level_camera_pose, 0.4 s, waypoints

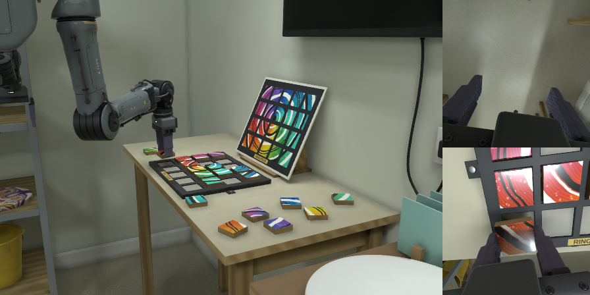R -196 388 1384, 2 100 4, 49 3 -87, 49. L -671 279 1329, 0 100 0, 91 0 42, 94. Base. Camera 1246, 0 26 96, 100 1 0
R451597596502600504549503413049 L332570582500600500591500542094 B500500500

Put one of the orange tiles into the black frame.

R451597595500600500542500409043
